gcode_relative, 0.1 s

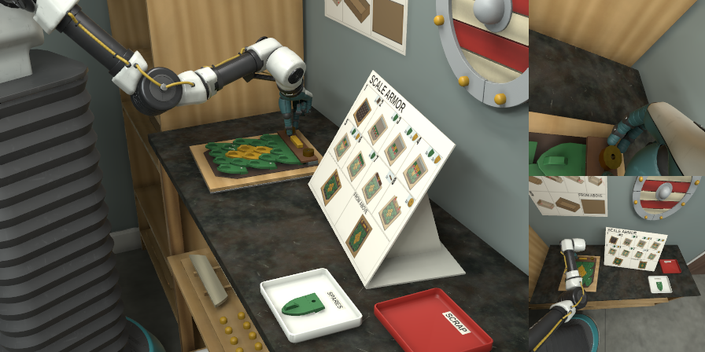R 537 -397 50, 0 -1 -100, 83 55 0, 30, tips 14 24 124, 24 69 125, 6 69 126, -10 42 56, -22 42 51. Base. Camera -688 -1567 748, 62 65 -44, 71 -71 -4

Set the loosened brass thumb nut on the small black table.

G91 G1 X-0.2 Y0.2 Z0.4 A0.1 B0.0 C-9.7 S30.2
M100 (ring) 0.1 -0.1 1.7
M100 (little) 0.4 -0.3 1.6
